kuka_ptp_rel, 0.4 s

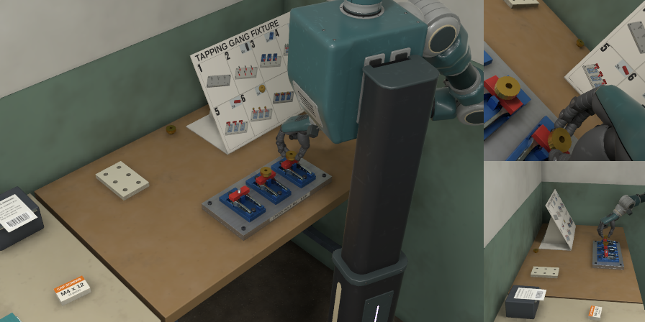R joints 6 43 -58 123 4 -53 37, 336 -29 84, 5 4 -100, 82 57 6, 22, tips 15 29 124, 23 66 125, 6 66 125, -10 43 56, -22 42 51. Torso joints 862. Base. Camera -883 628 1159, 72 -30 -62, -39 -92 0

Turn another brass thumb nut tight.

PTP_REL {A1 -11.83, A2 -23.57, A3 7.48, A4 -4.43, A5 -32.01, A6 -28.45, A7 27.79}
GRIP(7.3)
SET_thumb({thumb_x 0.3, thumb_y -0.9, thumb_z 1.1})
SET_index({index_x 0.3, index_y 1.0, index_z 0.1})
